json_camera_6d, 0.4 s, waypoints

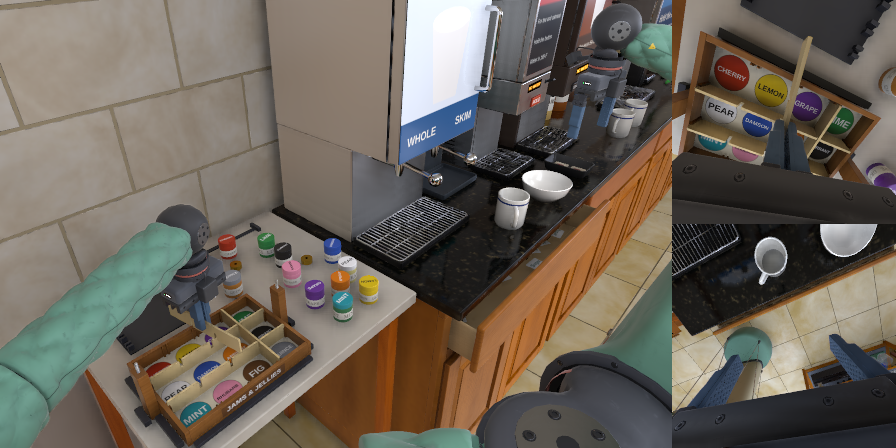R 567 -218 1057, 2 85 53, 82 -32 48, 110. L -255 186 900, 1 84 54, 54 -46 70, 3. Base. Camera 717, -2 -85 -53
{"right": {"position": [0.567, -0.218, 1.057], "rotation": [-0.578, -0.424, 0.697, 0.816, -0.320, 0.482], "gripper": 0.110}, "left": {"position": [-0.255, 0.186, 0.900], "rotation": [-0.839, -0.284, 0.464, 0.544, -0.457, 0.704], "gripper": 0.003}, "base": [0.000, 0.000, 0.000]}

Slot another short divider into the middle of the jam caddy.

{"right": {"position": [0.567, -0.219, 1.057], "rotation": [-0.578, -0.424, 0.697, 0.816, -0.321, 0.481], "gripper": 0.110}, "left": {"position": [-0.221, 0.208, 0.876], "rotation": [-0.717, -0.359, 0.598, 0.697, -0.395, 0.599], "gripper": 0.000}, "base": [0.000, 0.000, -0.001]}
